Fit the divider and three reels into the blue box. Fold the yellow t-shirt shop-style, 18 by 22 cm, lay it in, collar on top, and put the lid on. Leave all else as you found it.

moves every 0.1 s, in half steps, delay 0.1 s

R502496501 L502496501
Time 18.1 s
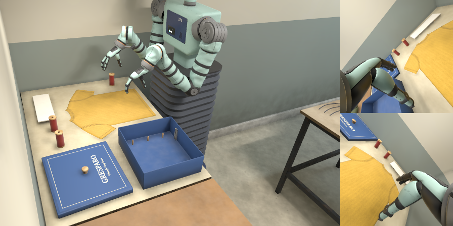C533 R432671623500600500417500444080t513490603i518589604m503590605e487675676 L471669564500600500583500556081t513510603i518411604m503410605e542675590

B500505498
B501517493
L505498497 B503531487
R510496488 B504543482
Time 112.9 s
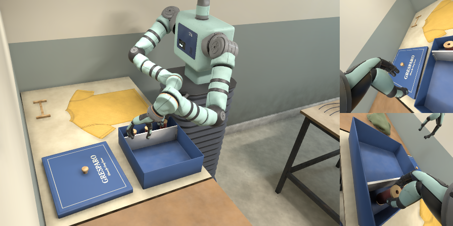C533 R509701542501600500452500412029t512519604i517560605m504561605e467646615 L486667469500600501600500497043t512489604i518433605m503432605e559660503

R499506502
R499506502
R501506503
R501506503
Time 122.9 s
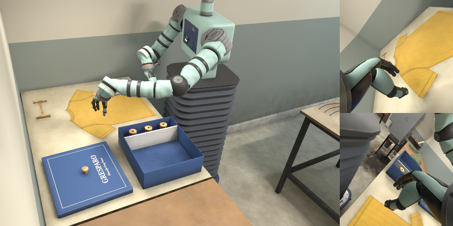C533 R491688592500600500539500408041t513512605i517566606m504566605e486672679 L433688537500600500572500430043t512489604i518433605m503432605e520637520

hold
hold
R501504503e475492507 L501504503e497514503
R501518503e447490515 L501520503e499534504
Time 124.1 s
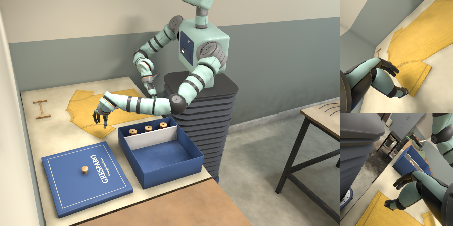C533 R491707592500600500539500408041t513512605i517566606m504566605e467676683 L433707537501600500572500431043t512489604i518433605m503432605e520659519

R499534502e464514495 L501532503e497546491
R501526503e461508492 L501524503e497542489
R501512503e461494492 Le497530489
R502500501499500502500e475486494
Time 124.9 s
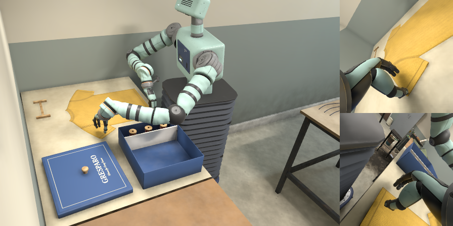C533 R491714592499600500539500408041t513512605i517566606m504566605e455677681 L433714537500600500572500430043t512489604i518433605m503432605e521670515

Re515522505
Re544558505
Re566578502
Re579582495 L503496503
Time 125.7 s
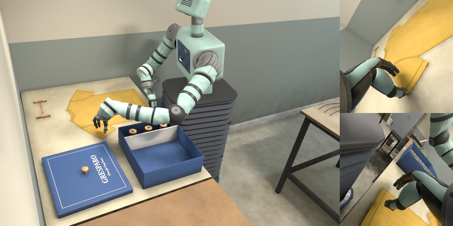C533 R491714592500600500539500408041t513512605i517566606m504566605e478699679 L433714537500600500572500430043t512489604i518433605m503432605e521670515

hold
R501498503500500500500
hold
Rt500501500i500499500m500499500 Lt500499500i500501500m500501500
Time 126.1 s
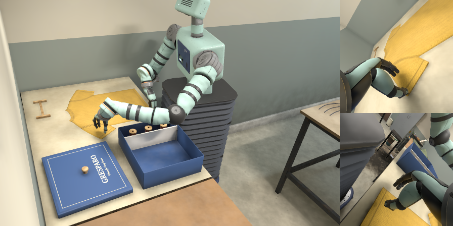C533 R491714592500600500539500408041t513512605i517566606m504566605e484702677 L433714537500600500572500430043t512489604i518433605m503432605e520670515

R501502503t500503500i500498500 L501500503t500496500i500502500
R501508503t500501500i500499500e496498505 L501506503499500502500t500499500i500501500
R501512503t500502500i500498500m500499500e498500508 L501512503t500498500i500501500m500501500
R501514503t500511498i500493499m500496499 L501514504t501489498i500507499m500504499
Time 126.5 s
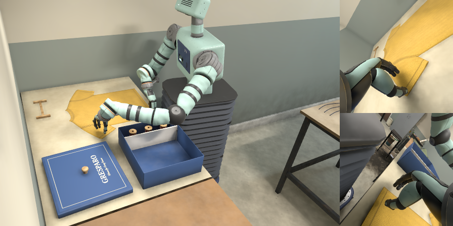C533 R491715592500600500539500408038t513514605i517565606m504565605e483702678 L433715537500600500572500431041t513487605i518434605m503433605e521670516

R503516503t500503500i500496500m500496500 L501516504t500497500i500503500m500503500
R503516503t500506499i500495499m500497499 L501516504t500496500i500505500m500505500
R501514503t500498500i501500500m499500500 L501514503m500504501
R501512504t500501500i500499500m500499500 L501512503t500501500i500501500m500502500
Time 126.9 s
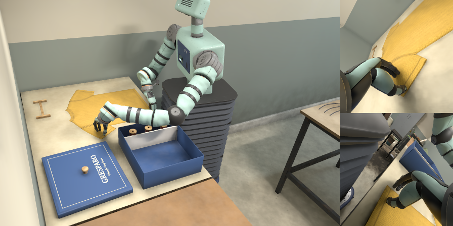C533 R491719593500600500539500408028t513519604i517560605m504561605e485703679 L433719538500600500572500430032t513482604i518438605m503437605e520672517

R501506503t501510498i500493499m500496500 L501506503t500492499i500505499m500502499
Rt500499500i500501500m500500501 Lt500501500i499500500m500501500
Rt500501500i500499500m500499500 Lt500494499i500504499m500503499
Rt499495501i500503501 Lt501489497i500507498m500505499
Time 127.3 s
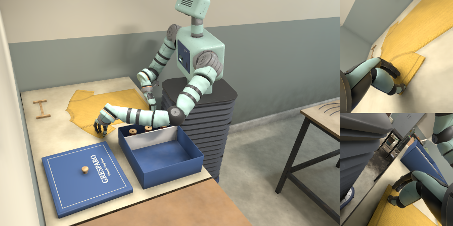C533 R491721593500600500539500408022t513523603i518557605m504560605e486704680 L433721538500600500572500431025t513479604i517442605m504440605e520673518

Rm500499500 Lt501488497i500508498m500505499
Lt501493499i500505500
Lt499510502i500493502m500497501
R501498503 Lt499512503
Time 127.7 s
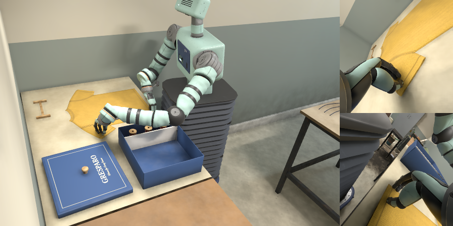C533 R491721593500600500539500408026t513520604i518559605m504559605e486704680 L433721538500600500572500430009t514468602i517449604m504445604e520673518

hold
hold
hold
hold
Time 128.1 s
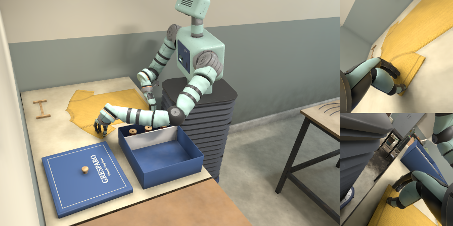C533 R491721593500600500539500408026t513520604i518559605m504559605e486704680 L433721538500600500572500430025t513479604i518441605m503441605e520673518

hold
hold
hold
L501498503
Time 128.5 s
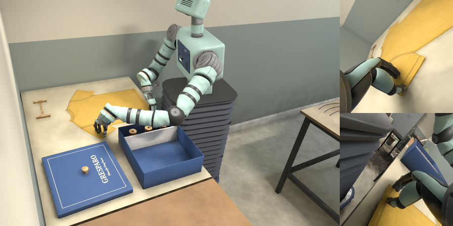C533 R491721593500600500539500408026t513520604i518559605m504559605e486704680 L433721538500600500572500430026t513480605i518441605m503441605e520673518

R501500503
R501502503 L501500503
R502502501
R502502501
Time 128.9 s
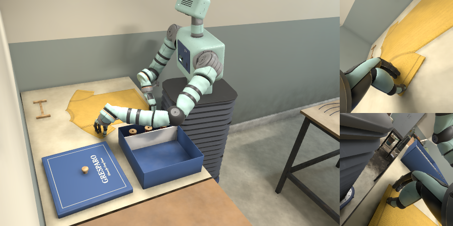C533 R491722593500600500539500408026t513520604i518559605m504559605e486704680 L433721538500600500572500431026t513480604i518441605m504441605e520673518

hold
Rt500501500
R499502502 L502500501
hold
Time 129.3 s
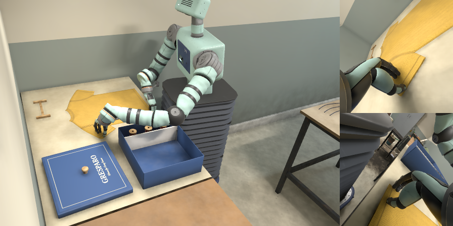C533 R491722593500600500539500408026t513520604i518558605m504559605e486704680 L433721538500600500572500430026t513480604i518441605m503441605e520673518

Rt500501501 Lt500501500
hold
hold
hold
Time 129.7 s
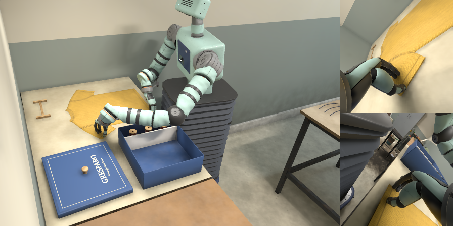C533 R491722593500600500539500408026t513520605i518559605m504559605e486704680 L433722538500600500572500431026t513480604i518441605m503441605e520673518

hold
L501500503
Lm500500501
Rt500500499 L502502501i501500501
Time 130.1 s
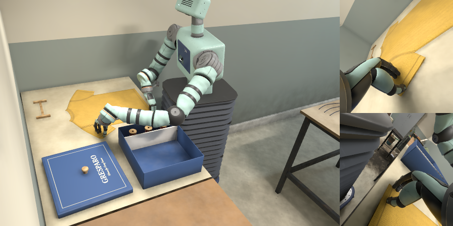C533 R491722593500600500539500408026t513520605i518559605m504559605e486704680 L433722538500600500572500431026t512480604i518441605m503441605e520673518

hold
hold
hold
Rt500502500i500498500m500499500 L501502503t500499501i500501500m500501500
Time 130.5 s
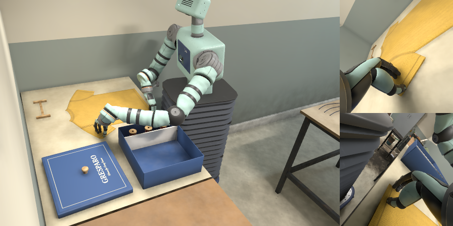C533 R491722593500600500539500408026t513520604i518559605m504559605e486704680 L433721538499600500572501431026t513480604i518442606m504442606e520673518

R501504504t501508498i500494498m500497499 Lm500502500
Rt501517495i500488496m500494498 L499502502t500499500i500503499m500501500
R499502504t503526491i499483494m500491497 L499502504t501491498i499508498m500504499
R499502504t503527489i499483494m500491497 Lt501484495i499512497m500506498
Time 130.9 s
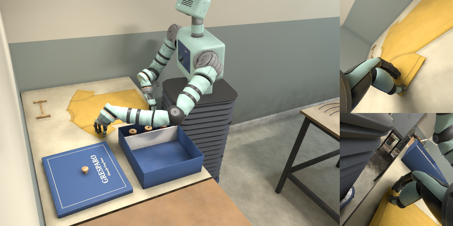C533 R491722593500600500539500408015t513526603i518552604m504556604e486704681 L433721538500600500572500431024t512480605i518443606m504443606e520673518

Rm500492497 L499502504t502478492i499514495m500507497
R501500504t503519491i500486495m500494499 Lt503476490i499516494m500508497
R500502506t503517492i500487495 Lt502484493i500511495m500506498
Ri500486495m501494499 L499500502t503479489i500515493m500506498
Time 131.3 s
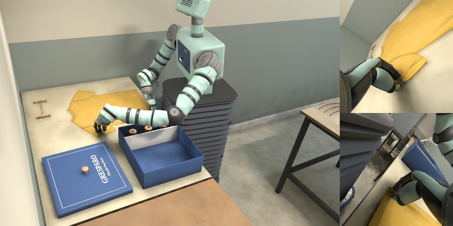C533 R491722594500600500539500408000t513536601i517548603m503549603e486704681 L432722539500600500572500430000t513465601i516453603m504452602e520674518

R499504504t502515493i500487495 L499500504t503480490i500516493
R498504506 L499502504t503480490m500504499
Rt502515493i500487495 L499502504t502481491
R498504506t503521490i499483493m500492497 Lt503479489i497517493m500505499
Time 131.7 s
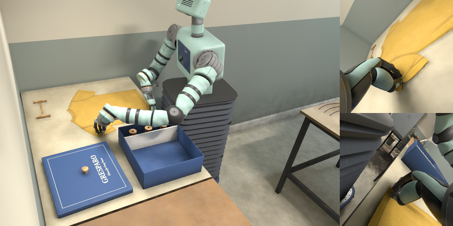C533 R491722594500600500539500408000t514535601i517547604m504548604e486704682 L432722539500600500572500431000t514464601i519454603m503455602e519674519

R498504508t503522489 L498502506t503479490
Rt503525486i498481491m500491496 Lt503476487i497519491m501505498
R498504506t503526485i497480490m500490495 L499504504t504474485i497520490m501506498
R498504506 L499504504t504473485
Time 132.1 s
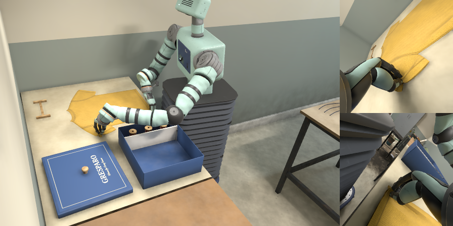C533 R491722595500600500539500408000t514535602i518547604m504548604e486704682 L431722539500600500572500431000t513465602i518455604m504457602e519673519

Rt503527485 L499502504i498521489
Lt504472484m500507497
Ri498479490 Li498522489
Rm500490495
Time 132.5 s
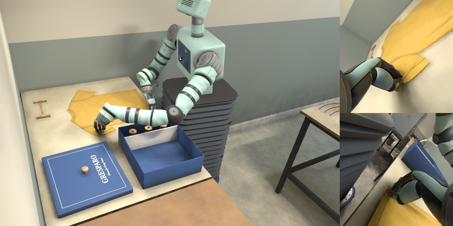C533 R491722595500600500539500408000t514535602i518547604m504547604e486704683 L431722540500600500572500431000t513465602i518455605m503457603e518673519

Ri498479489 Lt505471483i498522488
Rt503528484i498479489m500490495 Li498522488m501507496
Lt505470483
Rm500490495
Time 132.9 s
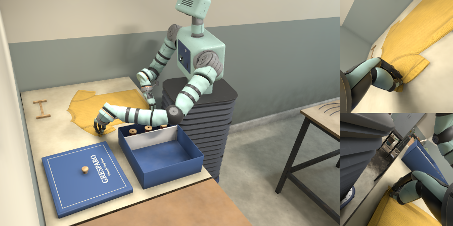C533 R491722595500600500539500408000t514535602i518546605m504547604e486704683 L431722540500600500572500431000t513466603i518456605m503458603e518673519

hold
Li497523488
Ri498479489
hold
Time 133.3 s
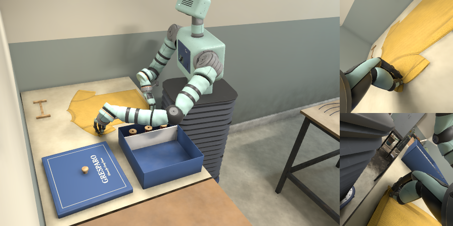C533 R491722595500600500539500408000t514534603i518546605m503546604e486704683 L431722540500600500572500431000t513465603i518456605m503458603e518673519

Lt505469482i497523487m501507496
Ri499478489
hold
R499502502 L501502503
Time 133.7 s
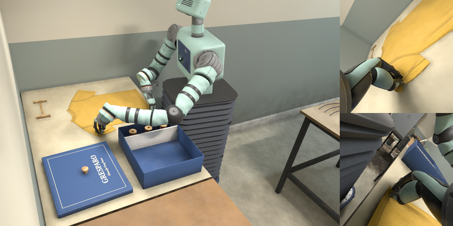C533 R491722595500600500539500408000t514534603i517546605m503546604e486704683 L431722540500600500572500431000t513466603i518456605m503459603e518673519

R499498504t504529483m501490495 L501498503
R499494504 L498492506m502507497
R498490506 L493482515
R498488508t504530483 L491472522t505469482
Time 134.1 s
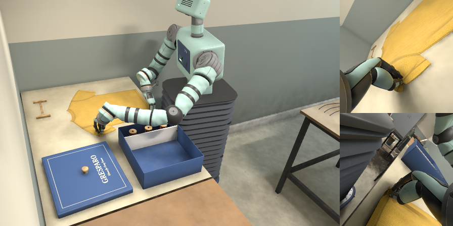C533 R490721595500600500539500408000t514534603i517546605m503545604e486704683 L431721540500600500572500431000t513465603i518456605m505458603e518673519

R499488510i499478488 L492468527
R499490510 L492470527
R498490508i499477488 L490472526
R498490508500498500500m501492496 L488472526500498500500
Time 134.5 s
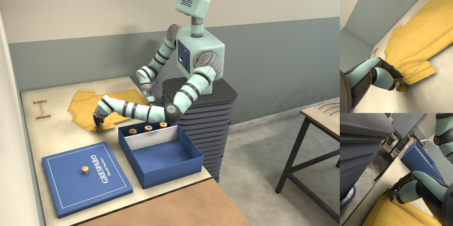C533 R490720597500600500539500408000t514535603i518546605m503543603e484703684 L429716545500600500572500431000t514465603i519456605m506458604e516671519

R500490508 L488470526
R500490508 L490470526
R498490508 L492472525
R498490508 L490470524
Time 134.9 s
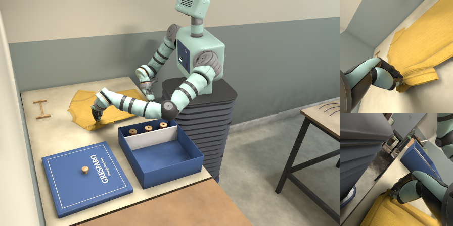C533 R489718598500600500540500408000t515535603i518546605m505543603e483702685 L426710550500600500573500431000t514465603i519456605m506458604e513669521

R500490508 L490472524
R497490510 L490472524
R498490508500498500500 L490472526
R500492506 L491476522
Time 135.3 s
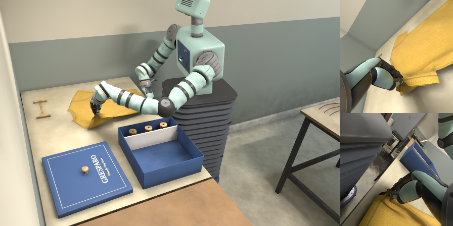C533 R488716600500600500540500409000t515535603i518546605m505543603e481701686 L423703556500600500573500431000t514465603i519456605m506458604e509666522

R501494504 L496486511
hold
hold
hold
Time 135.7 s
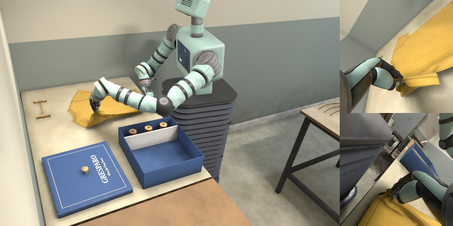C533 R488715600500600500541500409000t515535603i518546605m505543603e481701686 L422701558500600500573500431000t514465603i519456605m506458604e507664523

hold
hold
L502498501
hold
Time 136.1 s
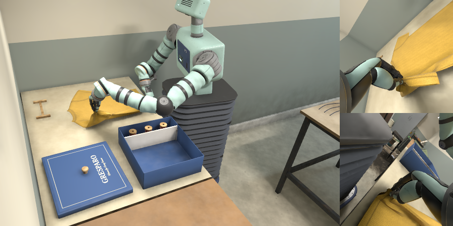C533 R488715600500600500541500409000t515535603i518546605m505543603e480701686 L422701558500600500573500431000t514465603i519456605m506458604e507664523

hold
R501492503 L496488511
R501488504 L491478522
R500486506498500499500 L490476526500498500500
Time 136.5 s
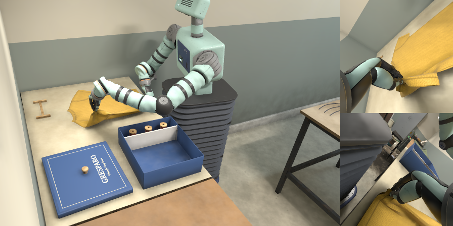C533 R488714600500600500541500409000t515535603i518546605m505543603e480701686 L421700559500600500573500431000t514465603i519456605m506458604e507664523

R500484506e500500500 L490478526
R500484506498500499500 L490482526
R498484508498498499500 L490488524
R497486510496498499500 L490496524
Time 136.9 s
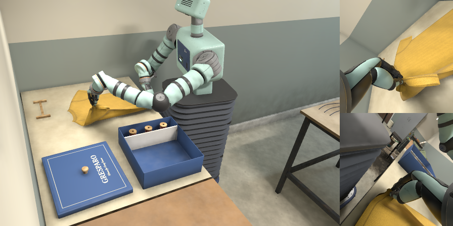C533 R487712602501600499541499409000t515535603i518546605m505543603e480700687 L418696565500600500573500432000t514465603i519456605m506458604e503662526

R497488510 L490502524
R496490511498500499500 L490508524
R496492513496500499500 L490514526
R496496513 L490516524
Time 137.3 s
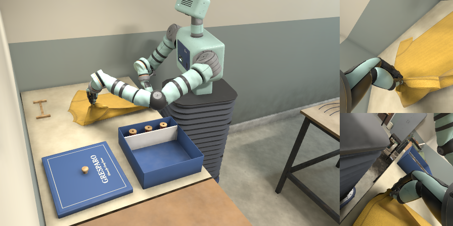C533 R486710604501600496542496409000t515535603i518546605m505543603e479700689 L415698570500600500573500432000t514465603i519456605m506458604e500662530

R496498513499498497500 L492518525
R496502513497498497500 L490520524
R496504513 L490520524500498500500
R496506513496500499500 L490520524
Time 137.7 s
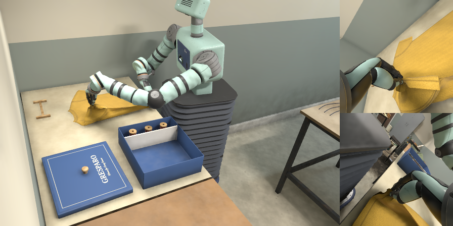C533 R485710606503600494542493410000t515535603i518546605m505543603e480700693 L413703575500600500573500432000t514465603i519456605m506458604e498664535

R496508511 L490520524m498508495
R497512510498498499500 L490520524
R497512510496498499500 L490520524
R498514508 L492522525
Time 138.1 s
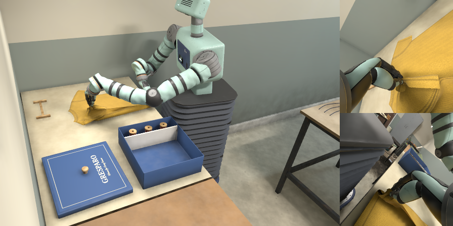C533 R484713609504600492543491410000t515535603i518546605m505543603e482701696 L410708581501600500574500432000t514465603i519456605m506458604e495665540

R498514506498500499500 L492522525
R501514504498500499500e520510504 L491522522
R501514504498500499500 L491522522499498502500
R499514502498500499500 L491522522
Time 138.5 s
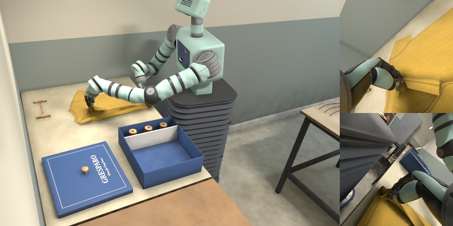C533 R483716610505599490543489411000t515535603i518546605m505543603e486702698 L408714586501600500574500432000t514465603i519456605m506458604e493666547

R501512503498500499500 L490520524
R502510501 L490520524
R502510501498500499500 L493520521
L496510513
